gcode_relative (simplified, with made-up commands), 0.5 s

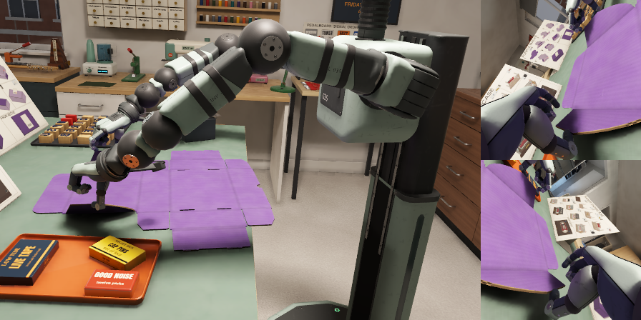R 695 -143 48, 32 9 -94, 70 65 30, 26, tips 9 13 90, 13 65 91, 5 37 63, -8 33 55. L 691 137 46, 30 -8 -95, -71 64 -28, 27, tips 9 -11 91, 13 -65 92, 5 -37 63, -8 -34 56. Base. Camera 521 937 442, -17 -92 -36, -99 16 5

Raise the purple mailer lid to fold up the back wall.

T1 G91 G1 X1.0 Y5.5 Z4.1 A0.0 B0.0 C0.0 S23.7
T1 M100 (thumb) 3.0 0.6 -1.0
T2 G91 G1 X0.3 Y-6.0 Z4.4 A0.0 B0.0 C0.0 S22.1
T2 M100 (thumb) 2.2 -1.0 -1.1
